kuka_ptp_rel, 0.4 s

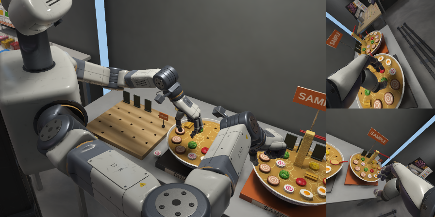R joints 122 72 -124 114 62 -46 50, 580 -328 311, 21 2 -98, 97 9 21, 35, tips 15 22 125, 24 71 125, 7 71 125, -10 40 66, -22 39 60. L joints 55 23 -58 109 48 -80 23, 510 -19 202, -1 1 -100, -69 72 2, 34, tips 15 -22 124, 24 -71 125, 6 -72 125, -10 -41 66, -22 -39 58. Torso joints 779. Base. Camera 44 -757 888, 36 74 -56, 91 -42 3

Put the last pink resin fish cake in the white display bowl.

R: GRIP(34.9)
L: PTP_REL {A1 -2.45, A2 1.14, A3 0.15, A4 6.70, A5 -10.22, A6 -8.14, A7 16.73}
